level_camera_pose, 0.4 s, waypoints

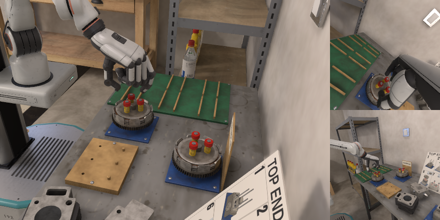R -83 447 774, 5 100 -1, 99 -6 -16, 36, tips 21 27 166, 22 107 169, 9 62 105, -14 57 93, -30 55 85. Camera 1374, 3 56 83, 100 -5 0
R479612443505600499599494484036t500500500i500500500m500500500r500500500l500500500

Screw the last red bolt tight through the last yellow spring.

R469595452503600499598496483046t501493510i500505508l500500499
